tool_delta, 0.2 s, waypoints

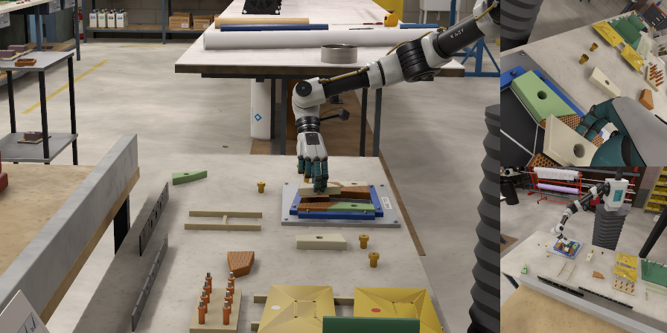R 181 617 2052, 0 100 0, 12 0 -99, 39, tips 15 18 124, 24 72 125, 6 72 125, -10 40 64, -21 39 58. Base. Camera 1473, 0 27 96, 100 -1 0

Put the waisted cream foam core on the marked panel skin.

R500504506501506498497t500501499i500499500m500499500r500500500l500500501 B500500500
